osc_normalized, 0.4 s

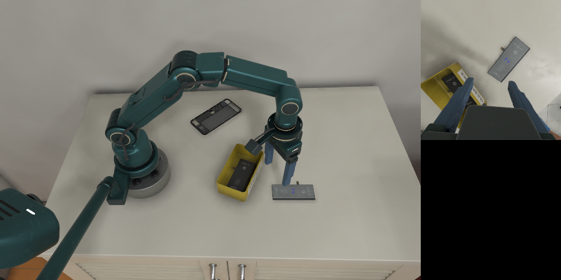R 356 -37 79, -1 0 -100, 52 -86 -1, 61. Camera 267 -475 732, -9 63 -77, 100 5 -8

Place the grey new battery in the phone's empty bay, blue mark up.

[0.172, -0.064, -0.312, -0.002, -0.012, -0.626, -0.52]
